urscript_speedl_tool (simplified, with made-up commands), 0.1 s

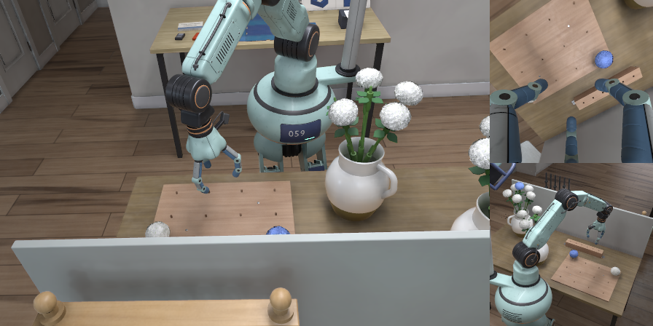R -113 666 787, 12 99 9, 49 2 -87, 82, tips 0 -49 146, 43 25 147, -42 25 147. Base. Camera 930, -4 63 78, 100 6 0

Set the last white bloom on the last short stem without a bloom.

speedl(in_tool([-0.174, -0.098, 0.125, -0.02, -0.14, 0.00]), a=5)
rq_move(104)
set_thumb([0.000, 0.000, 0.000])
set_index([0.000, 0.000, 0.000])
set_middle([0.000, 0.000, 0.000])
set_base([0.000, 0.000, 0.00])
